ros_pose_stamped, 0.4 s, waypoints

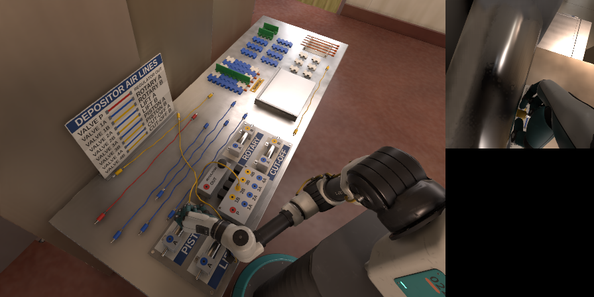R 292 -464 908, -17 -91 -39, 97 -22 10, 9, tips 16 29 106, 18 63 107, 7 45 63, -10 43 57, -22 41 51. Base. Camera 403 -157 1688, -34 -48 -81, -86 50 7
pose: {position: {x: 0.2917, y: -0.4641, z: 0.9075}, orientation: {x: 0.667, y: 0.497, z: -0.405, w: 0.378}}
gripper: {position: 0.0095}
thumb: {thumb_x: 0.0155, thumb_y: 0.0293, thumb_z: 0.1060}
index: {index_x: 0.0180, index_y: 0.0626, index_z: 0.1073}
middle: {middle_x: 0.0066, middle_y: 0.0449, middle_z: 0.0634}
ring: {ring_x: -0.0099, ring_y: 0.0430, ring_z: 0.0566}
little: {little_x: -0.0220, little_y: 0.0413, little_z: 0.0514}
base: {forward: 0.0000, left: 0.0000, turn_left: 0.000}

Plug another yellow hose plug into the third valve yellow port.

pose: {position: {x: 0.2980, y: -0.4347, z: 0.9627}, orientation: {x: 0.668, y: 0.497, z: -0.405, w: 0.378}}
gripper: {position: 0.0117}
thumb: {thumb_x: 0.0175, thumb_y: 0.0282, thumb_z: 0.1060}
index: {index_x: 0.0175, index_y: 0.0650, index_z: 0.1076}
middle: {middle_x: 0.0066, middle_y: 0.0432, middle_z: 0.0738}
ring: {ring_x: -0.0099, ring_y: 0.0392, ring_z: 0.0634}
little: {little_x: -0.0221, little_y: 0.0397, little_z: 0.0569}
base: {forward: -0.0001, left: -0.0001, turn_left: 0.000}
